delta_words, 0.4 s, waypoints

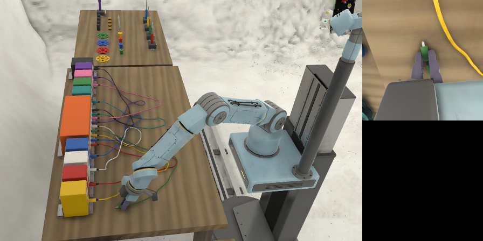R -140 1123 878, -40 90 -14, -31 1 95, 11. Base. Camera 1138, 4 62 79, 100 -7 0

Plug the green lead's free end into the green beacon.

R left 1 up 89 close 11 B500500500
